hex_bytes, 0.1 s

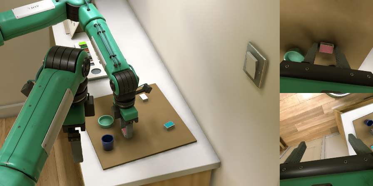R -150 647 650, 0 100 0, -13 0 99, 110. L -56 946 993, 0 100 0, 41 0 -91, 45. Camera 974, -1 62 79, 100 1 0

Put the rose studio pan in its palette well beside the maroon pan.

8008008008008008000008048048007F480380E973
